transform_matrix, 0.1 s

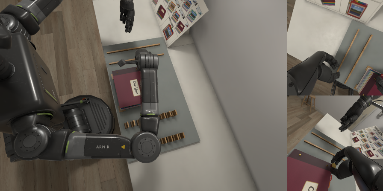R 498 1 906, 0 0 -100, 34 94 0, 11, tips 14 32 124, 24 58 125, 6 60 125, -10 43 56, -22 42 51. L 519 201 947, -44 -59 -67, -42 -53 74, 15, tips 15 -32 125, 24 -62 126, 6 -62 126, -10 -41 66, -21 -40 59. Base. Camera 292 -346 1592, 22 25 -94, 90 -42 9
right matrix: -0.939 0.343 -0.002 0.498 0.343 0.939 -0.002 0.001 0.001 -0.003 -1.000 0.906; gripper: 0.011; thumb: 0.014 0.032 0.124; index: 0.024 0.058 0.125; middle: 0.006 0.060 0.125; ring: -0.010 0.043 0.056; little: -0.022 0.042 0.051
left matrix: 0.791 -0.420 -0.445 0.519 -0.612 -0.526 -0.591 0.201 0.015 0.739 -0.673 0.947; gripper: 0.015; thumb: 0.015 -0.032 0.125; index: 0.024 -0.062 0.126; middle: 0.006 -0.062 0.126; ring: -0.010 -0.041 0.066; little: -0.021 -0.040 0.059
base: 0.000 0.000 0.000

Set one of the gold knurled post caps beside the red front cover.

right matrix: -0.940 0.341 -0.002 0.495 0.341 0.940 -0.002 0.003 0.001 -0.003 -1.000 0.905; gripper: 0.000; thumb: 0.016 0.043 0.121; index: 0.023 0.053 0.124; middle: 0.006 0.055 0.123; little: -0.021 0.041 0.052
left matrix: 0.791 -0.420 -0.445 0.520 -0.612 -0.527 -0.590 0.200 0.014 0.738 -0.674 0.947; gripper: 0.014; index: 0.024 -0.061 0.126; middle: 0.006 -0.061 0.126; ring: -0.010 -0.041 0.065; little: -0.022 -0.040 0.058
